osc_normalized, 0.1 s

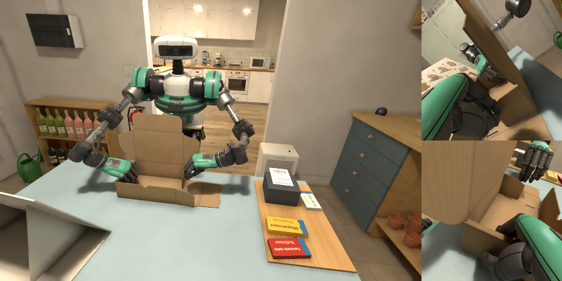R 526 -99 828, -40 5 -92, -6 100 8, 3, tips 20 41 122, 21 59 126, 4 58 123, -13 57 121, -27 56 109. L 532 167 875, 2 -49 -87, -5 87 -49, 0, tips 14 -41 123, 22 -51 126, 5 -50 125, -13 -51 122, -27 -53 109. Base. Camera 1177 303 1341, -90 -8 -43, -11 99 4

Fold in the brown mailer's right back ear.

[0.000, 0.000, 0.000, 0.000, 0.000, 0.000, 1.00, 0.000, 0.000, 0.000, 0.000, 0.000, 0.000, 0.000, 0.000, 0.000, 0.000, 0.000, 0.000, 0.000, 0.000, 0.000, 0.001, 0.005, 0.010, 0.014, -0.003, 0.008, 1.00, 0.000, 0.000, 0.000, 0.000, 0.000, 0.000, 0.000, 0.000, 0.000, 0.000, 0.000, 0.000, 0.000, 0.000, 0.000, 0.000, 0.000, 0.000]
